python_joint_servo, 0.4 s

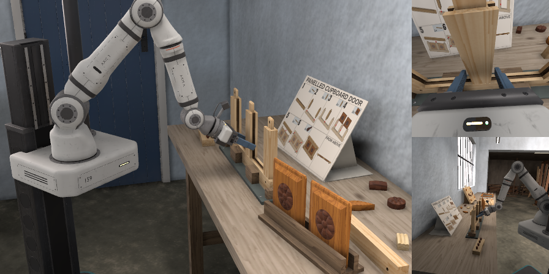R joints -43 36 130 -11 -46 3, 469 422 109, 54 68 -50, 79 -62 0, 66. Torso joints 499. Base. Camera 1434 -1016 739, -59 74 -33, 79 62 -2
arm.servo_j([-0.750, 0.631, 2.261, -0.187, -0.805, 0.056])
arm.gripper.move(0.066)
torso.move(0.499)
base.move(0.000, 0.000, 0.000)

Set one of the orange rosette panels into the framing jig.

arm.servo_j([-0.732, 0.450, 2.359, -0.252, -0.723, 0.116])
